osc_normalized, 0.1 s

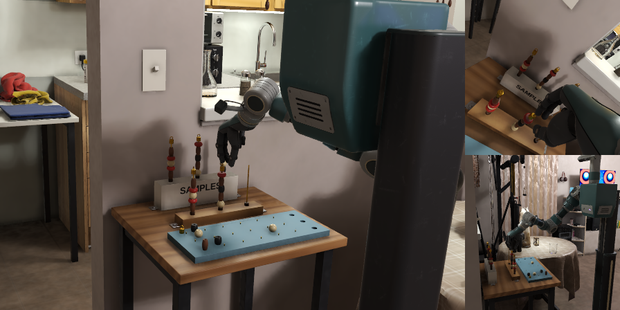R 593 -79 171, 6 1 -100, 100 1 6, 15, tips 14 32 125, 23 61 125, 6 62 125, -10 40 66, -21 39 60. Base. Camera -636 640 574, 83 -49 -26, -50 -86 5

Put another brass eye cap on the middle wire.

[0.001, 0.000, 0.005, 0.000, 0.000, 0.000, 0.68, 0.000, 0.000, 0.000, 0.000, 0.000, 0.000, 0.000, 0.000, 0.000, 0.000, 0.000, 0.000, 0.000, 0.000, 0.000, 0.000, 0.000, 0.000]
